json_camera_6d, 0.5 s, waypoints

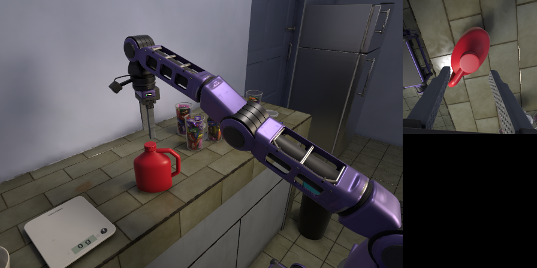R -164 -12 774, 0 89 46, -48 -40 78, 56. Camera 566, 0 -89 -46
{"arm": {"position": [-0.164, -0.012, 0.774], "rotation": [-0.875, 0.223, -0.431, -0.485, -0.397, 0.779], "gripper": 0.056}}

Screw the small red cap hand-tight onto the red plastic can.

{"arm": {"position": [-0.140, -0.017, 0.751], "rotation": [-0.874, 0.222, -0.431, -0.485, -0.397, 0.779], "gripper": 0.056}}
